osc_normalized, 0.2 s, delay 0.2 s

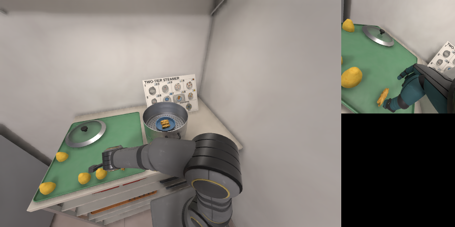R 359 302 83, 1 16 -99, 100 -3 0, 38, tips 13 5 104, 12 74 105, 6 36 63. Base. Camera 21 136 618, 73 -21 -65, -27 -96 0

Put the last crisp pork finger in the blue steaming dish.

[0.002, 0.006, -0.121, 0.000, 0.000, 0.000, 0.06, 0.000, 0.000, 0.000, 0.000, 0.000, 0.000, 0.000, 0.000, 0.000, 0.000, 0.000, 0.000]
